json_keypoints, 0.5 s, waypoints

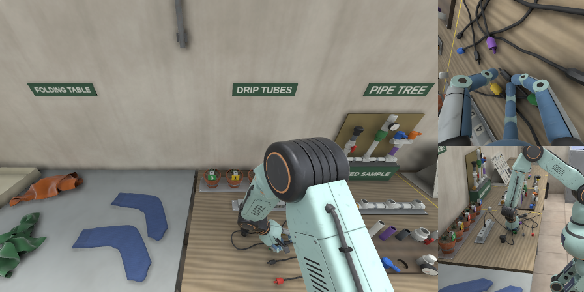R 381 -55 837, 1 -64 -77, -2 77 -64, 19, tips 0 -34 147, 8 4 146, -9 4 146. Base. Camera 60 210 1550, 82 0 -58, 0 -100 0
{"arm": {"points": [379.9, 21.9, 929.4, 380.9, -69.8, 849.7, 380.3, -39.5, 824.5], "thumb": [0.0, -34.0, 146.9], "index": [8.4, 4.4, 146.4], "middle": [-8.7, 4.1, 146.1]}, "base": [0.0, 0.0, 0.000]}

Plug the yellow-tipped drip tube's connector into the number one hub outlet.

{"arm": {"points": [359.4, -0.4, 998.6, 361.0, -80.0, 907.9, 363.0, -60.4, 894.0], "thumb": [0.0, -34.1, 146.9], "index": [4.7, 3.7, 145.0], "middle": [-4.4, 3.3, 144.0]}, "base": [-0.7, 0.1, 0.000]}
